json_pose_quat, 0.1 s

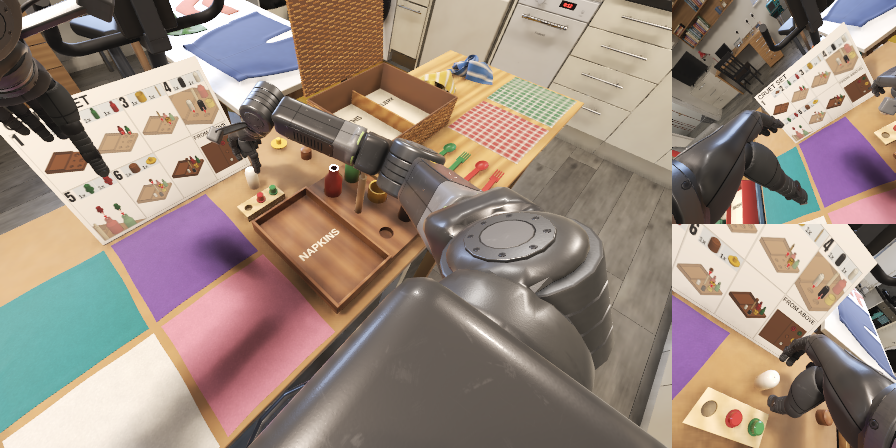R 621 -325 95, -1 0 -100, 100 -6 -1, 55, tips 15 12 124, 23 82 125, 7 82 125, -10 40 66, -22 39 59. L 533 -52 344, -1 0 -100, -100 0 1, 96, tips 15 12 123, 21 -106 124, 4 -106 125, -13 -107 122, -28 -104 102. Base. Head -46 52. Camera 67 -56 610, 40 -45 -80, -72 -70 3
{"right": {"position": [0.621, -0.325, 0.095], "rotation": [0.003, -0.727, -0.687, 0.004], "gripper": 0.055, "thumb": [0.015, 0.012, 0.124], "index": [0.023, 0.082, 0.125], "middle": [0.007, 0.082, 0.125], "ring": [-0.010, 0.040, 0.066], "little": [-0.022, 0.039, 0.059]}, "left": {"position": [0.533, -0.052, 0.344], "rotation": [0.001, 0.707, -0.707, -0.003], "gripper": 0.096, "thumb": [0.015, 0.012, 0.123], "index": [0.021, -0.106, 0.124], "middle": [0.004, -0.106, 0.125], "ring": [-0.013, -0.107, 0.122], "little": [-0.028, -0.104, 0.102]}, "base": [0.000, 0.000, 0.000], "head": [-0.801, 0.899]}

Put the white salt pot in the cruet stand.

{"right": {"position": [0.625, -0.326, 0.058], "rotation": [0.000, -0.728, -0.685, 0.004], "gripper": 0.056, "thumb": [0.015, 0.011, 0.124], "ring": [-0.010, 0.040, 0.065], "little": [-0.021, 0.039, 0.059]}, "left": {"position": [0.533, -0.053, 0.344]}}
